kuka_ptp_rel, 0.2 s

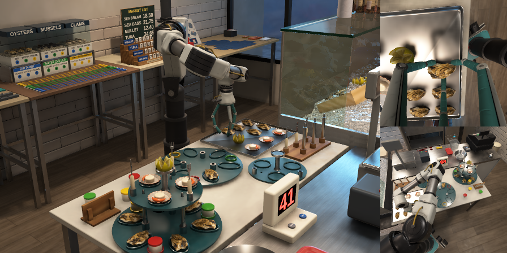R joints 86 58 -113 130 -110 71 138, 300 -186 22, 0 0 -100, -46 89 0, 48, tips 0 -31 200, 25 14 199, -28 16 200. Torso joints 479. Base. Camera 602 -2171 820, -22 91 -36, 97 23 -2

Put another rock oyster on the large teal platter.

PTP_REL {A1 3.72, A2 4.44, A3 0.58, A4 1.74, A5 3.74, A6 1.82, A7 -11.46}
GRIP(33.3)
